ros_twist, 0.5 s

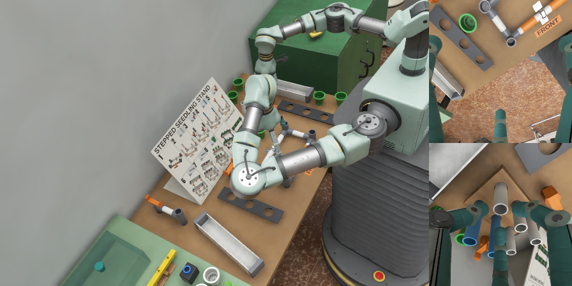R 619 -36 114, 7 10 -99, -50 86 5, 34, tips 0 -25 147, 22 12 147, -22 12 147. L 340 300 270, 0 0 -100, 0 -100 0, 142, tips 0 82 147, 71 -41 147, -71 -41 147. Base. Camera -261 958 1329, 53 -39 -75, -74 -64 -20

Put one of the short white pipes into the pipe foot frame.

right_twist: {linear: {x: -0.001, y: 0.001, z: -0.040}, angular: {x: -0.01, y: 0.00, z: -0.01}}
right_gripper: {position: 0.034}
right_thumb: {thumb_x: 0.000, thumb_y: 0.000, thumb_z: 0.000}
right_index: {index_x: 0.000, index_y: 0.000, index_z: 0.000}
right_middle: {middle_x: 0.000, middle_y: 0.000, middle_z: 0.000}
left_twist: {linear: {x: 0.000, y: 0.000, z: 0.000}, angular: {x: 0.00, y: 0.00, z: 0.00}}
left_gripper: {position: 0.142}
left_thumb: {thumb_x: 0.000, thumb_y: 0.000, thumb_z: 0.000}
left_index: {index_x: 0.000, index_y: 0.000, index_z: 0.000}
left_middle: {middle_x: 0.000, middle_y: 0.000, middle_z: 0.000}
cmd_vel: {linear: {x: 0.000, y: 0.000}, angular: {z: 0.000}}
